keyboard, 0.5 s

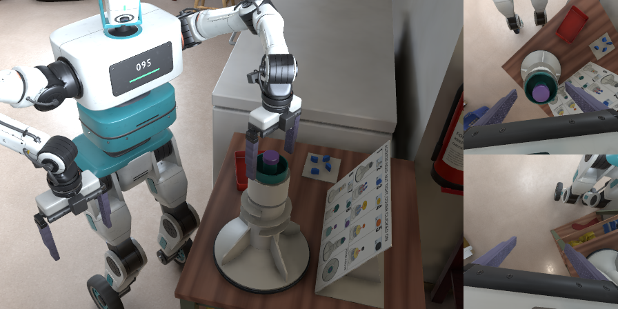R -333 902 729, 0 100 0, 72 0 70, 128. L 113 787 884, 0 100 0, 71 0 70, 128. Base. Camera 1881, 1 66 75, 100 -2 0

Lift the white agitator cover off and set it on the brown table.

L> f36
